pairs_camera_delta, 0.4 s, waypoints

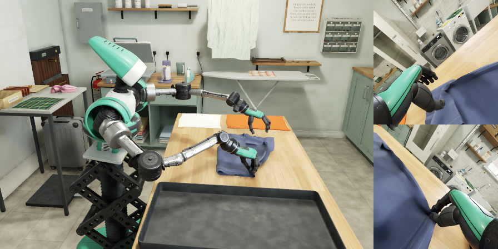R 294 200 1410, 26 90 36, 97 -26 -5, 0, tips 16 38 125, 22 50 126, 8 49 126, -12 47 121, -28 49 109. L 389 33 1655, 26 92 30, -94 16 30, 55, tips 15 -12 124, 21 -82 125, 4 -82 125, -12 -82 121, -28 -84 109. Base. Camera 879, 0 -93 -37

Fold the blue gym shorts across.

R: position x=+0 y=+0 z=+0 thumb thumb_x=+3 thumb_y=+35 thumb_z=-18 index index_x=-4 index_y=-21 index_z=-10 middle middle_x=-3 middle_y=-12 middle_z=-7 ring ring_x=+0 ring_y=+0 ring_z=+0 little little_x=+0 little_y=+0 little_z=+0 | L: position x=-55 y=+3 z=+11 rotation rx=+0.8 ry=-3.6 rz=+3.1 thumb thumb_x=+0 thumb_y=+0 thumb_z=+0 index index_x=+0 index_y=+0 index_z=+0 middle middle_x=+0 middle_y=+0 middle_z=+0 little little_x=+0 little_y=+0 little_z=+0 | base forward=+0 left=+0 turn_left=+0.0
